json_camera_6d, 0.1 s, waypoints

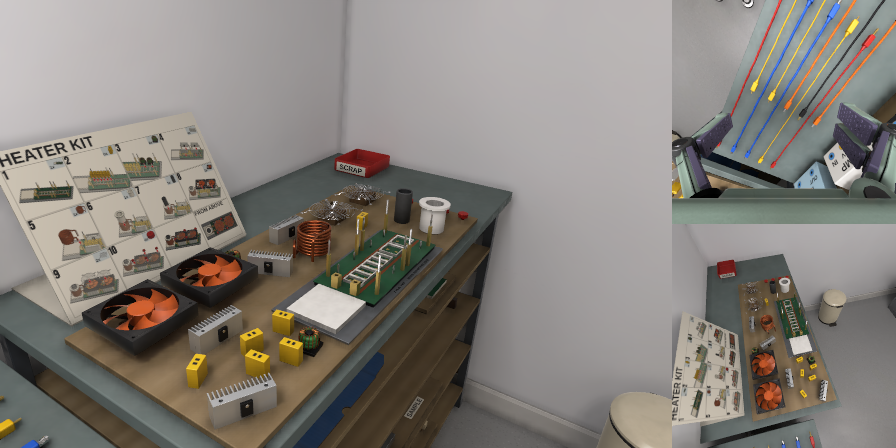R -562 197 266, -4 91 42, -100 -5 2, 120. Base. Camera 514, 4 -90 -42
{"arm": {"position": [-0.562, 0.197, 0.266], "rotation": [-0.045, 0.422, -0.906, -0.998, -0.054, 0.025], "gripper": 0.120}, "base": [0.000, 0.000, 0.000]}

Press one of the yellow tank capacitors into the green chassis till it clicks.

{"arm": {"position": [-0.562, 0.196, 0.266], "rotation": [-0.045, 0.421, -0.906, -0.998, -0.054, 0.024], "gripper": 0.120}, "base": [0.016, -0.033, 0.029]}
